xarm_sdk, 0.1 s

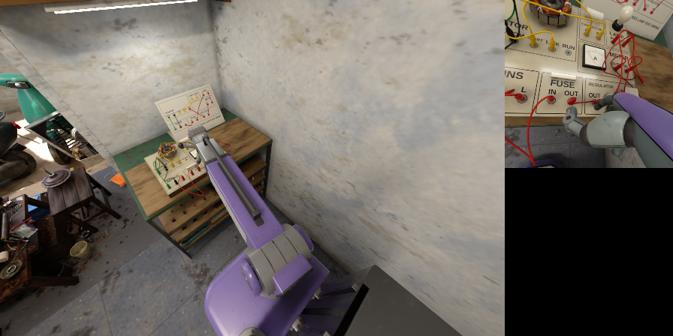R 627 -89 977, -39 29 -87, 71 -51 -49, 24, tips 59 57 102, 18 111 111, 2 80 122, -13 56 110, -21 41 88. Base. Head -42 50. Camera 14 119 1673, 48 -43 -76, -67 -74 0
arm.set_servo_cartesian([626.8, -88.5, 977.1, -150.9, -0.2, 54.2])
arm.set_gripper_position(216)
arm.move_thumb(59.2, 56.9, 102.4)
arm.move_index(18.5, 111.5, 111.0)
arm.move_middle(2.4, 79.7, 122.4)
arm.move_ring(-12.5, 55.7, 109.7)
arm.move_little(-21.2, 41.1, 87.8)
base.move(0.0, 0.0, 0.0)
head.move(-42.0, 49.6)

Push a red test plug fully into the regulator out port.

arm.set_servo_cartesian([626.8, -88.6, 977.2, -150.9, -0.2, 54.2])
arm.set_gripper_position(219)
arm.move_thumb(57.2, 103.9, 73.4)
arm.move_index(26.5, 136.5, 95.9)
arm.move_middle(3.9, 143.7, 104.0)
arm.move_ring(-17.5, 139.7, 94.7)
arm.move_little(-39.2, 119.1, 81.8)
